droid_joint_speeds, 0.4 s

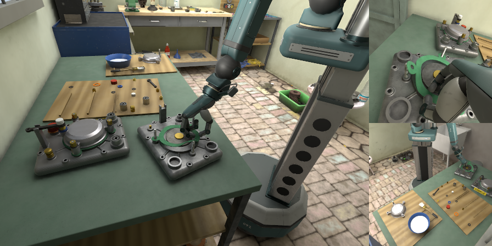R joints -66 60 102 -17 42, 269 545 842, -32 25 -91, 83 54 -14, 3, tips 18 33 107, 19 58 108, 7 44 66. Torso joints 747. Base. Camera 77 991 1251, 38 -71 -59, -86 -51 6

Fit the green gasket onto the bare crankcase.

[0.00, 0.00, 0.00, 0.00, 0.00, 0.91, -0.001, -0.018, 0.003, -0.001, 0.020, 0.003, 0.000, 0.000, 0.000, 0.000, 0.000, 0.000, 0.000]
